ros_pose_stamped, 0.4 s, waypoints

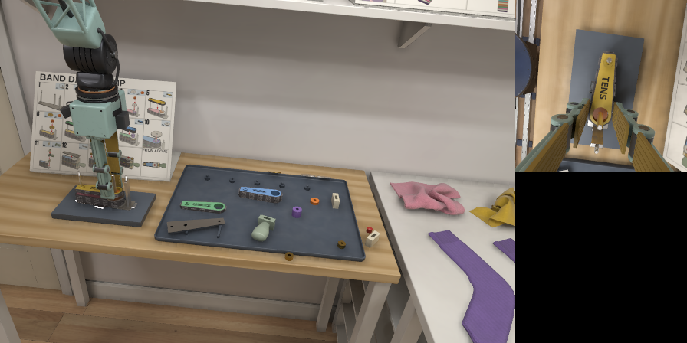R 698 -8 79, 0 0 -100, 100 -1 0, 41. Base. Camera -104 -395 644, 86 1 -52, 6 -100 8
pose: {position: {x: 0.6982, y: -0.0076, z: 0.0785}, orientation: {x: 0.709, y: 0.705, z: -0.002, w: 0.000}}
gripper: {position: 0.0410}
base: {forward: 0.0000, left: 0.0000, turn_left: 0.000}

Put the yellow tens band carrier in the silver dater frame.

pose: {position: {x: 0.6982, y: -0.0074, z: 0.0724}, orientation: {x: 0.710, y: 0.704, z: 0.000, w: 0.002}}
gripper: {position: 0.0305}
